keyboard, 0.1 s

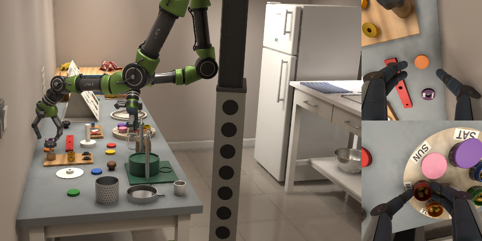R -207 623 1970, 1 100 0, 3 0 100, 31, tips 0 -24 145, 12 25 147, -12 24 146. L -543 597 1776, -1 100 0, -100 -1 6, 58, tips 0 38 146, 12 -36 147, -12 -37 147. Base. Camera 665, 1 28 96, 100 -3 0

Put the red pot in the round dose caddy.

R> z3 thumb 0 -1 0 index 0 2 0 middle 0 2 0 L> z3
